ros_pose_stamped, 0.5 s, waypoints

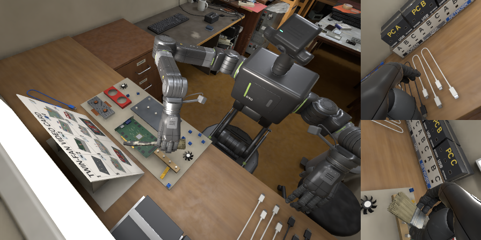R 577 -146 927, 9 -10 -99, 71 71 -1, 33, tips 15 23 124, 21 71 125, 5 70 125, -13 65 121, -28 68 109. L 420 282 958, 0 0 -100, -100 0 0, 96, tips 15 12 123, 21 -106 124, 4 -106 125, -13 -107 122, -28 -104 102. Base. Camera 829 60 1531, -48 -33 -81, -66 75 9
right_pose: {position: {x: 0.5774, y: -0.1462, z: 0.9271}, orientation: {x: 0.381, y: 0.922, z: -0.030, w: 0.059}}
right_gripper: {position: 0.0326}
right_thumb: {thumb_x: 0.0151, thumb_y: 0.0228, thumb_z: 0.1243}
right_index: {index_x: 0.0211, index_y: 0.0708, index_z: 0.1251}
right_middle: {middle_x: 0.0045, middle_y: 0.0701, middle_z: 0.1254}
right_ring: {ring_x: -0.0127, ring_y: 0.0651, ring_z: 0.1211}
right_little: {little_x: -0.0277, little_y: 0.0675, little_z: 0.1094}
left_pose: {position: {x: 0.4199, y: 0.2818, z: 0.9577}, orientation: {x: 0.707, y: -0.707, z: 0.000, w: 0.001}}
left_gripper: {position: 0.0960}
left_thumb: {thumb_x: 0.0151, thumb_y: 0.0120, thumb_z: 0.1231}
left_index: {index_x: 0.0211, index_y: -0.1057, index_z: 0.1242}
left_middle: {middle_x: 0.0040, middle_y: -0.1062, middle_z: 0.1253}
left_ring: {ring_x: -0.0125, ring_y: -0.1069, ring_z: 0.1215}
left_little: {little_x: -0.0281, little_y: -0.1044, little_z: 0.1022}
base: {forward: 0.0000, left: 0.0000, turn_left: 0.000}

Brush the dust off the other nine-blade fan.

right_pose: {position: {x: 0.5551, y: -0.2684, z: 0.9245}, orientation: {x: 0.278, y: 0.944, z: -0.071, w: 0.162}}
right_gripper: {position: 0.0173}
right_thumb: {thumb_x: 0.0167, thumb_y: 0.0526, thumb_z: 0.1148}
right_index: {index_x: 0.0204, index_y: 0.0559, index_z: 0.1210}
right_middle: {middle_x: 0.0051, middle_y: 0.0571, middle_z: 0.1204}
right_ring: {ring_x: -0.0124, ring_y: 0.0641, ring_z: 0.1208}
right_little: {little_x: -0.0276, little_y: 0.0674, little_z: 0.1094}
left_pose: {position: {x: 0.4199, y: 0.2815, z: 0.9575}, orientation: {x: 0.707, y: -0.707, z: 0.000, w: 0.002}}
base: {forward: -0.0001, left: -0.0001, turn_left: 0.000}
